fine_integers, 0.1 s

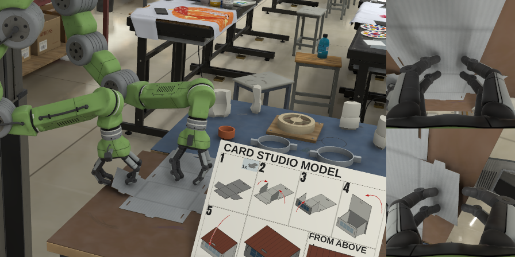R 340 -131 8, 16 4 -99, -98 -15 -16, 40, tips 18 -28 130, 18 28 130, -18 28 131, -18 -28 130. L 531 -59 21, -4 -24 -97, 99 -14 0, 38, tips 18 27 146, 18 -27 146, -18 -28 147, -18 28 147. Base. Camera 817 -1746 897, -15 91 -39, 98 19 7
33951,-13093,829,-22769,19580,-1360,3960,1843,-2799,13040,1842,2761,13038,-1842,2798,13059,-1842,-2816,13040,53097,-5903,2134,22377,19472,-2831,3840,1845,2696,14625,1842,-2744,14617,-1842,-2788,14679,-1842,2788,14679,0,0,0

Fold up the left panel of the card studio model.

35783,-12692,604,-22861,19642,-1432,3938,1843,-2793,13041,1842,2701,13034,-1842,2726,13071,-1842,-2843,13063,52899,-5861,1045,22330,19420,-2910,4587,1845,2990,14721,1842,-3171,14867,-1842,-2820,14695,-1842,2820,14695,9,-1,-1
